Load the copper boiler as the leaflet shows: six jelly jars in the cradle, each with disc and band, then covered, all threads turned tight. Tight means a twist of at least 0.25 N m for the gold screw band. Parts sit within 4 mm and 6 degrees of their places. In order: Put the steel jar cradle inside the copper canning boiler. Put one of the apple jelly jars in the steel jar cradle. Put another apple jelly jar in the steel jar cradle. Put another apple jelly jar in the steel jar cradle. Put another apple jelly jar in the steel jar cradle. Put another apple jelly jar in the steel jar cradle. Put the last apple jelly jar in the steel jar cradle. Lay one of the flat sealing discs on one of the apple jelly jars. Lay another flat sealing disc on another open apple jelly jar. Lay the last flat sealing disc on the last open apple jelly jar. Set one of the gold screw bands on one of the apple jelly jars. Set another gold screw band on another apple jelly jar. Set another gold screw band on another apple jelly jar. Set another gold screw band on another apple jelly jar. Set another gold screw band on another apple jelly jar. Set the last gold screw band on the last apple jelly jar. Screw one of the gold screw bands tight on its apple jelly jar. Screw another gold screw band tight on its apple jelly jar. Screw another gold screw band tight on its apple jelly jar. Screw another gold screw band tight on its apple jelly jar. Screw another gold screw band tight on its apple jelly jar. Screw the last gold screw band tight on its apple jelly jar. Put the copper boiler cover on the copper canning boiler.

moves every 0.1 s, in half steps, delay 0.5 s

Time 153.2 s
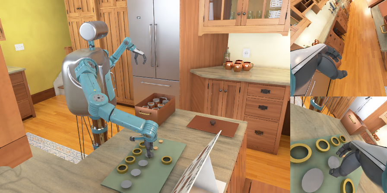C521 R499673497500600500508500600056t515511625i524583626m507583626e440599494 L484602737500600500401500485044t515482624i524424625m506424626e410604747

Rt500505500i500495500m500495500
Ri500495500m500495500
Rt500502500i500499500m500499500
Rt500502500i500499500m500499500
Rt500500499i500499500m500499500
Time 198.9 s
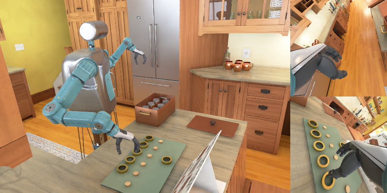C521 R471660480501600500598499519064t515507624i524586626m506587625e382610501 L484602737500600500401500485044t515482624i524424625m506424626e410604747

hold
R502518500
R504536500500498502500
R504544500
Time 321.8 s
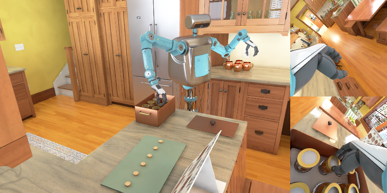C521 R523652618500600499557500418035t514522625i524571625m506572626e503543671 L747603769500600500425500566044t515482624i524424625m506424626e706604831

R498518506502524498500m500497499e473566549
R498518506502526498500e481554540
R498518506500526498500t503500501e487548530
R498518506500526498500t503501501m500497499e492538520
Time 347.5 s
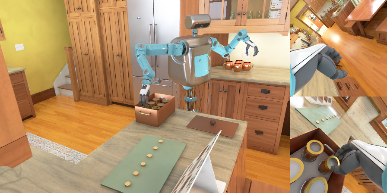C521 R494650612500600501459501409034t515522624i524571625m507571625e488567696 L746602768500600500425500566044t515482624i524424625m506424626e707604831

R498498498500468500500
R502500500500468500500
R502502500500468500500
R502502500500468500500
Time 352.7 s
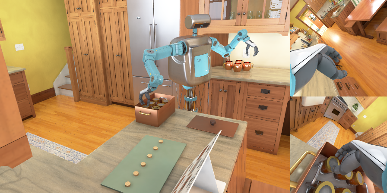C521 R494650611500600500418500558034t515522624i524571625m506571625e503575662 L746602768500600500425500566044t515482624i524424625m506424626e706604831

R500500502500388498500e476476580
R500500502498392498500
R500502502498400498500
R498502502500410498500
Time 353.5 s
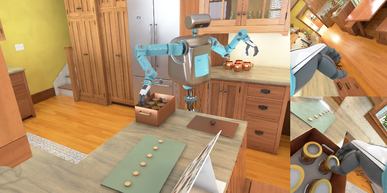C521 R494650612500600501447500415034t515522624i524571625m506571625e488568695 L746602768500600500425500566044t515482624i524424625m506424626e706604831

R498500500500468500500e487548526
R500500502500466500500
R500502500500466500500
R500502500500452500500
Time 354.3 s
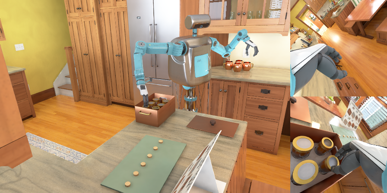C521 R494650612500600500520500402034t515522624i524571625m506571625e488565696 L746602768500600500425500566044t515482624i524424625m506424626e707604831

R500516498500436500500
R498526500
R498520502
hold
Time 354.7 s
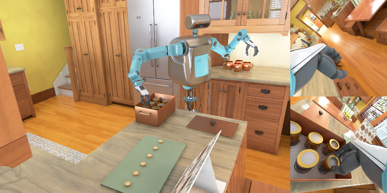C521 R494650612500600500568500427034t515522624i524571625m506571625e490583691 L746602768500600500425500566044t515482624i524424625m506424626e707604831

Rt500502500m501501501
Rm501502501
R496518504
R496520504504528504500t500503500
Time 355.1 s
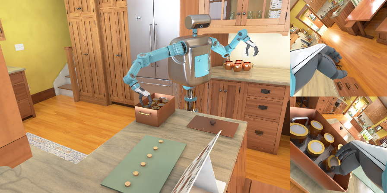C521 R494652611502600499590498457035t515521624i524571625m506570625e493585682 L747602768500600500425500566044t515482624i524424625m506424626e707604831

R496522504504572504500
R494520504504598504500i500502501m500503501
R492520506502600502500t502504500m500503502e477444566
R494520504502588502500t502504500i500502502
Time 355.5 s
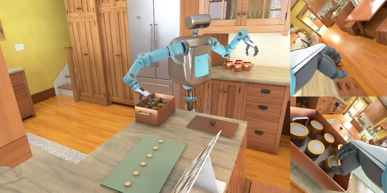C521 R494652611502600499590498457035t515521624i524571625m506570625e494585681 L747603769500600500425500566044t515482624i524424625m506424626e707604831

R496520504502560502500
R498520504502536502500i500502501
R498520502504524502500
R496520502504520502500e506470478
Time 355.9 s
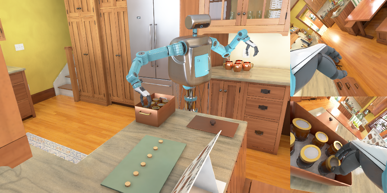C521 R494652611501600500558499419035t514521624i524571625m507571625e489579695 L747603769500600500425500566044t515482624i524424625m506424626e706604831

R498520502504520500500m499502501e508472476
R496518502504522502500e515458462
R498518502506520502500t501503499
R502520504506518500500e517464460
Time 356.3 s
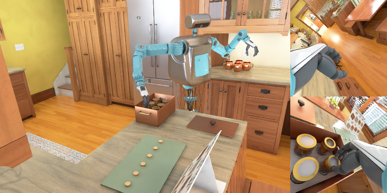C521 R494652611500600498524498403034t515522625i524571626m507572626e488569696 L747603769500600500425500566044t515482624i524424625m506424626e706604831

R502520504506520498500e508488478
R500520502504520498500i500501500e498512498
R500520502504526500500e490532516
R502520502506550500500m500501501e483560532
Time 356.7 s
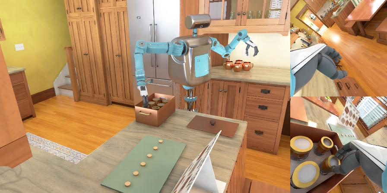C521 R494652611500600498509498400034t516522625i524571626m506572626e490561692 L747603769500600500425500566044t515482624i524424625m506424626e707604831

R502520502506576500500
R500520502504596498500m501501501
R500520502504608498500t501503500
R502520500504612498500
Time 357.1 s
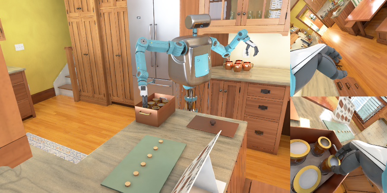C521 R494652611500600498495498400035t515522624i524572626m506572625e491557689 L747603769500600500425500566044t515482624i524424625m506424626e706604831

R502518500504614498500
R500518500504614498500
R500518500504614498500
R500518500502614498500
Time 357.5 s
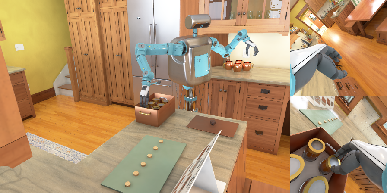C521 R494652611500600498440499420035t515522624i524571625m506572625e489571692 L747602769500600500425500566044t515482624i524424625m506424626e707604831

R500518500502614498500
R500516498500614498500t502504500
R500516498500614498500
R498516498500612500500
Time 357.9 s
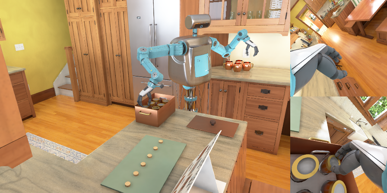C521 R494652611500600499402499479035t515522625i524571625m506571625e493574679 L747603769500600500425500566044t515482624i524424625m506424626e707604831

R498516500500612500500m500500501
R498508498498586500500t501504499i499502501
R498496498498544502500
R498492500498490502500m500500501
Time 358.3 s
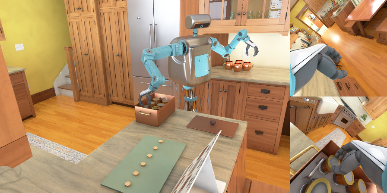C521 R494652612500600500418500557035t515522625i524571625m506572625e504575662 L747603769500600500425500566044t515482624i524424625m506424626e707604831

R498494502500440500500t500499500i500499500
R500498500500408500500t499497500i500498499m500499499
R500500500498398500500
R500500498498398500500
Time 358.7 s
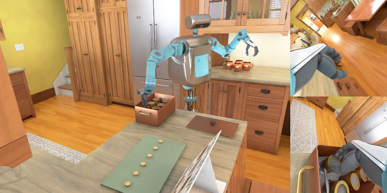C521 R494652612501600501478500598034t515522625i524571626m506572625e516577650 L747603768500600500425500566044t515482624i524424625m506424626e707604831

R500500500500398500500e449504565 Le500500498
R500500500500398500500 Le498496504
R502502500498398500500
R500502500498398500500
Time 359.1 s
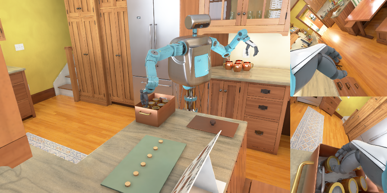C521 R494651612500600501448499585033t516524624i523572626m506572626e510575655 L746602768500600500425500566044t515482624i524424625m506424626e707604831

R500500500500398500500
R500500500500398500500e466488581
R500500502500398498500
R498502502500398498500
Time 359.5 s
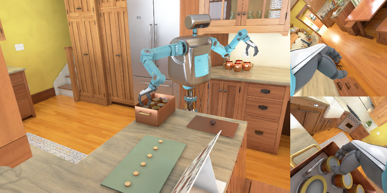C521 R494651611500600500402500518034t515522624i523571625m506571625e497575673 L746602768500600500425500566044t515482624i524424625m506424626e706604832

R498502500500398498500e487478558
R498500498498412498500
R498498498498438498500
R498500500498456498500
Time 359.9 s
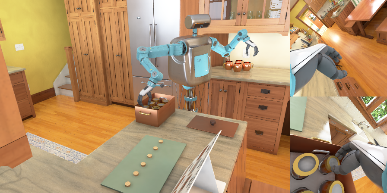C521 R494651611499600500411500455034t515522624i523571625m506571625e491573685 L746602768500600500425500566044t515482624i524424625m506424626e706604832

R498500500500464500500
R498500500500464500500e511460474
R500502500500464498500e513462470
R498500498500468500500
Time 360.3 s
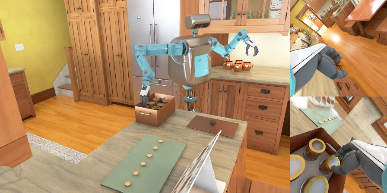C521 R494651612500600500467500405034t515522624i523571625m506571625e488566697 L746602768500600500425500566044t515482624i524424625m506424626e706604832

R496498498500472502500
R498500500500472500500
R500500500500470498500
R502502500500468500500
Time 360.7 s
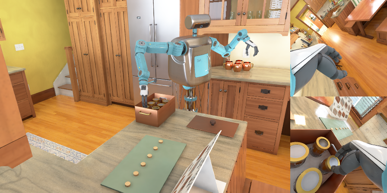C521 R494651612500600500491500400034t515522624i523571625m506571625e489560694 L746602768500600500425500566044t515482624i524424625m506424626e706604832

R502502500500470500500
R502500500500472500500
R500500502500480500500
hold
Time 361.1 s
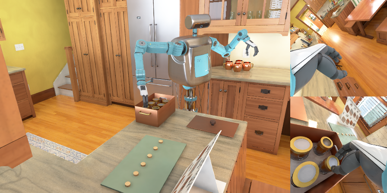C521 R494651611500600500513500401034t515522624i523571625m506571625e489563694 L746602768500600500425500566044t515482624i524424625m506424626e706604832

hold
hold
R500516498
R500528498
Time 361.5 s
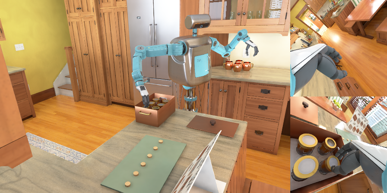C521 R494651611500600500534500406034t515522624i523571625m506571625e488573698 L746602768500600500425500566044t515482624i524424625m506424626e706604832

R500524500500510500500
R496520504502518502500i501502501m500502501
R496520502504524502500
R496520502504524502500t502501500m500502501
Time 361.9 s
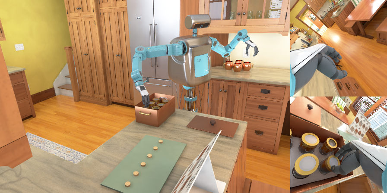C521 R494651612500600500537500407034t515522624i523571625m506571625e488575698 L746602768500600500425500566044t515482624i524424625m506424626e706604832

R496520504504524502500i500503501m500503501
R496520504504524502500t502502501e509456470
R498520502504524500500t502502501i500504502m500503502e513452464
R498520502506524500500m500503502e515458460
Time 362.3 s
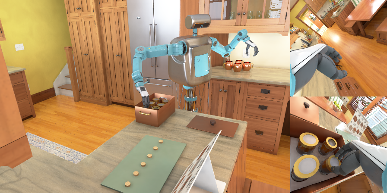C521 R494653611501600498531498405034t514521624i523570625m506570624e488574698 L747603769500600500425500566044t515482624i524424625m506424626e706604832

R500522502506526500500t501502500e508482476
R500522502506534500500i500504501m500503501e496520506
R500522502506542500500e490544522
R498522502504546500500m500503501e492550518
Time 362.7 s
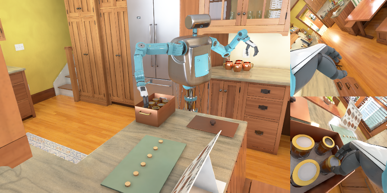C521 R494653611500600498514498401034t515522624i524570625m506570625e489565695 L747603769500600500425500566044t515482624i524424625m506424626e706604832

R498522502504546500500e496544508
R498522500506560500500t502501499i500504500e498548500
R498522500506584500500
R498522500506600500500i501505501
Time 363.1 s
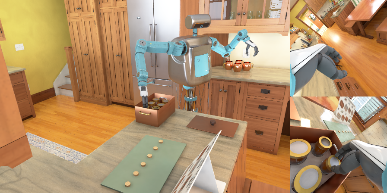C521 R494653611501600498494498400033t514523625i524570626m506571625e490561693 L747603769500600500425500566044t515482624i524424625m506424626e706604832

R500520500504606498500t502501500i501505501
R500520500504608498500
R498520500504608498500t502501500m500503502
R498522500504594498500e538514419
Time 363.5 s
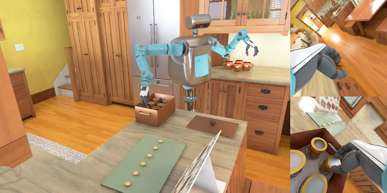C521 R494653611500600498460498409033t514523625i524571625m506571625e488570697 L747602769500600500425500566044t515482624i524424625m506424626e707604832

R500526500504568498500m501502502e533508435
R500530500504550496500
R502534502504544496500m500499502
R502534504502552496500e531486451
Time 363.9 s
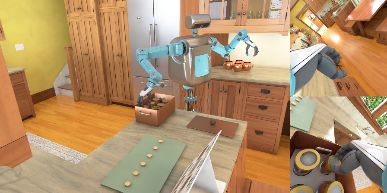C521 R494653611500600498409499459034t515522624i524571625m506572625e491577685 L747603769500600500425500566044t515482624i524424625m506424626e706604832

R500534504502566494500t501500501i499506502m499497503e539484443
R498534502500580492500
R500534500498586494500m499496503
R502532500498578494500t501500500i499507501m499496502
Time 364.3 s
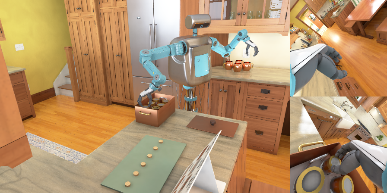C521 R494653610498600499401498511035t516523624i525570625m507575625e498578671 L747603769500600500425500566044t515482624i524424625m506424626e706604832

R504524498498560494500m499495502
R504518498496546494500t499499500
R504510498496542496500i500507501m499495502
R506506496496532496500i500499500m499496502
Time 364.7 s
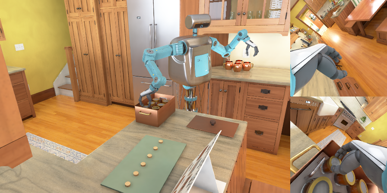C521 R494653611497600500415498553034t516523625i524570625m507574625e505575661 L747603769500600500425500566044t515482624i524424625m506424626e706604832

R506508496496516498500i500495499
R506510496496506498500m499496500
hold
hold
